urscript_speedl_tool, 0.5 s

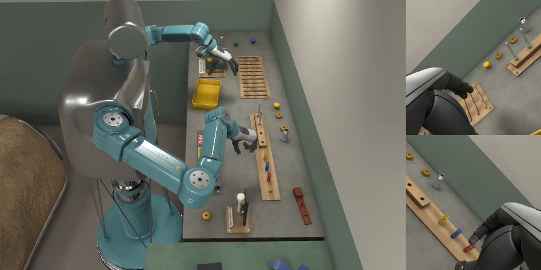R 148 992 910, 3 100 2, 99 -3 14, 19, tips 15 23 124, 15 71 126, 7 43 73. L 82 972 1379, 0 100 0, -100 0 -1, 96, tips 15 12 123, 21 -106 124, 4 -106 125. Base. Camera 1139, -1 71 71, 100 1 0

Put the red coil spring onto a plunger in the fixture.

speedl(in_tool([-0.085, 0.155, 0.102, -0.01, -0.01, 0.00]), a=5) # right
rq_move(206) # right
set_thumb([0.000, 0.000, 0.000]) # right
set_index([0.000, 0.000, 0.000]) # right
set_middle([0.000, 0.000, 0.000]) # right
speedl(in_tool([0.000, 0.000, 0.000, 0.00, 0.00, 0.00]), a=5) # left
rq_move(0) # left
set_thumb([0.000, 0.000, 0.000]) # left
set_index([0.000, 0.000, 0.000]) # left
set_middle([0.000, 0.000, 0.000]) # left
set_base([0.000, 0.000, 0.000])
